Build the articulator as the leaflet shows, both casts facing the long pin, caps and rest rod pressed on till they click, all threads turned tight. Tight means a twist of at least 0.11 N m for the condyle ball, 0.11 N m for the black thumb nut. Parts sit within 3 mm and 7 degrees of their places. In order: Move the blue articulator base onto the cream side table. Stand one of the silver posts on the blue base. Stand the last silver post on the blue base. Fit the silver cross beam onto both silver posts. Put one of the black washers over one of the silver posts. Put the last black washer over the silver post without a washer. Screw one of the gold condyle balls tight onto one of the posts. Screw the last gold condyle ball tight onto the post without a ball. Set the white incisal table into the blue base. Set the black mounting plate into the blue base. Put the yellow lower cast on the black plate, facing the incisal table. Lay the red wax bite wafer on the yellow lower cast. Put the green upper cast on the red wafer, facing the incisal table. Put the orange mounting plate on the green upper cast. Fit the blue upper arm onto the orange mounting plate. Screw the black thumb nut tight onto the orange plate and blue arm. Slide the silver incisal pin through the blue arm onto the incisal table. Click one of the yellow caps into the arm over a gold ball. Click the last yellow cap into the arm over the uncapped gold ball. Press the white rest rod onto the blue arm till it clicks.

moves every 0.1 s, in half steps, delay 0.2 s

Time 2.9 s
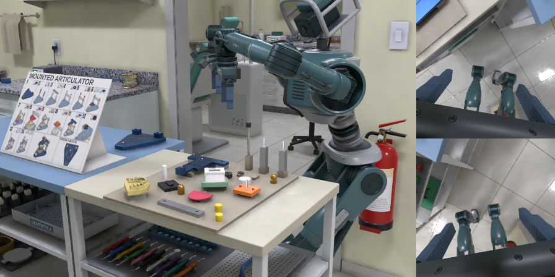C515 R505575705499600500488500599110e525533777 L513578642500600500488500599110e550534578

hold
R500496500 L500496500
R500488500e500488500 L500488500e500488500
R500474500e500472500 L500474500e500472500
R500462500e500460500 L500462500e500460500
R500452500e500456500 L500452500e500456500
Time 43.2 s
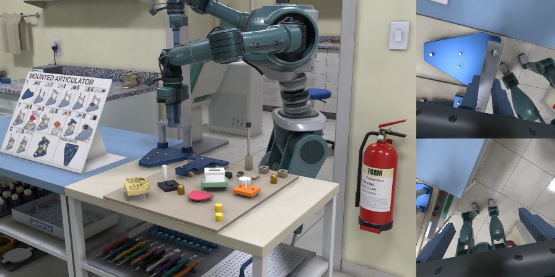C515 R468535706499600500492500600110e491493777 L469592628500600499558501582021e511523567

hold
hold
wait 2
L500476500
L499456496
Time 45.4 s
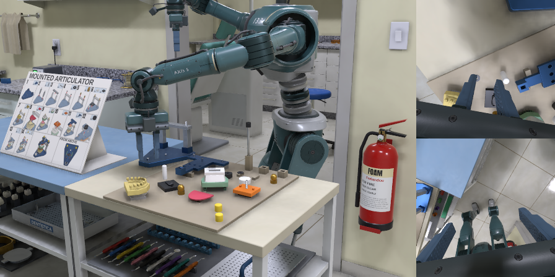C515 R468535706499600500492500600110e491493777 L456600560500600499596500527031e529525555

L497530491
hold
L500500500500500500500
hold
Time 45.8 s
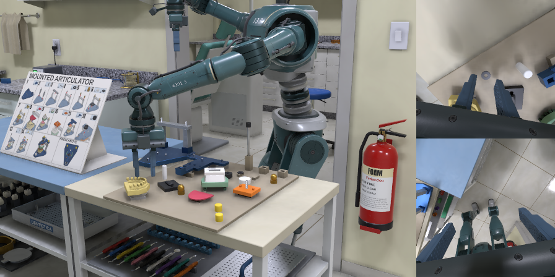C515 R468535706499600500492500600110e491493777 L455609554500600498599500517031e526529557

hold
L499516502e497496503
L499530502502500501500
L498530499
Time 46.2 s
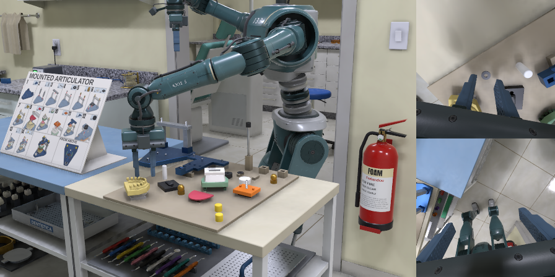C515 R468535706499600500492500600110e491493777 L455609554500600498599500517031e526529557

L500522500
L500510500
L500504500
hold
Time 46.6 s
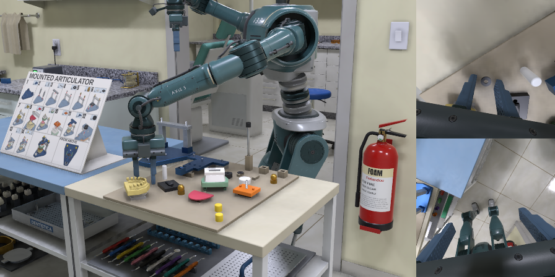C515 R468535706499600500492500600110e491493777 L455614554500600499599500517031e524530558

L500500500500500500497
hold
L500500500500500500497
L500500500500500500497
hold
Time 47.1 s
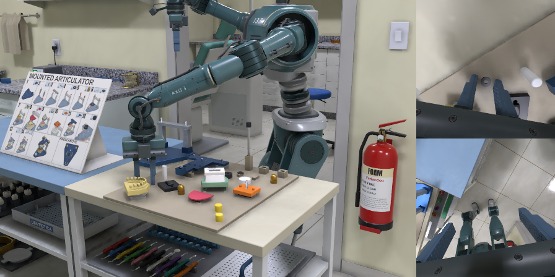C515 R468535706499600500492500600110e491493777 L455615554500600499599500517028e524530558

L500500500500500500497
hold
L500500500500500500497
hold
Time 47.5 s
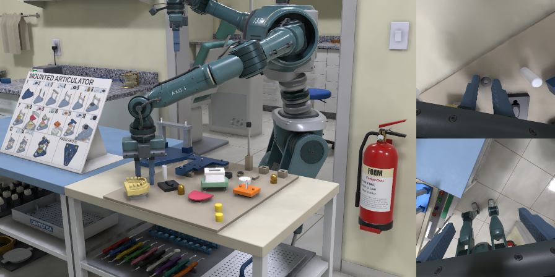C515 R468535706499600500492500600110e491493777 L455615554500600499599500517022e524530558

L500500500500500500497
hold
L500500500500500500497
hold
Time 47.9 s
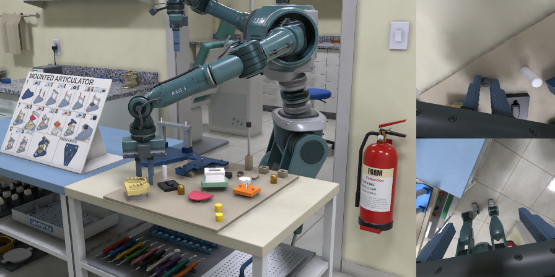C515 R468535706499600500492500600110e491493777 L455615554500600499599500517018e524530558

L500500500500500500497
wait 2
L500480506500502500497
L501458517500506500500
L503446545500512500500
L504448575500516500500
L503454591500518500500
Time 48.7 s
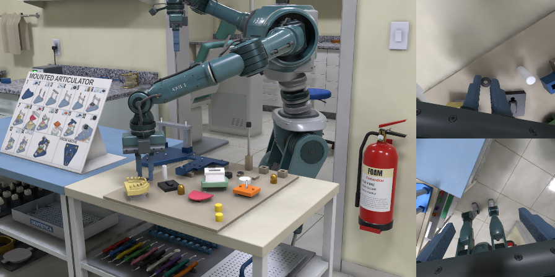C515 R468535706499600500492500600110e491493777 L455610556500600499599500515017e525529557

L504462597500518500500
L504466602501516498500e481480509
L504466602501518498500e475484513
L506466602500518500500e473486515
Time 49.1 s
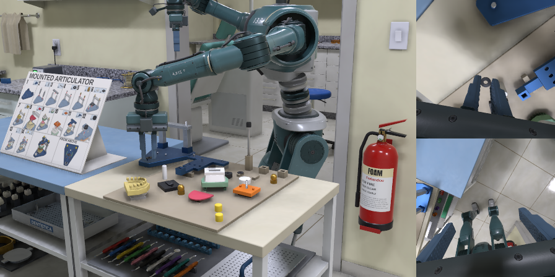C515 R468535706499600500492500600110e491493777 L456600574499600499600501502017e526525556

L506468602500518500500
L505468600501518498500
L505468600501518498500
L505466600502516501500
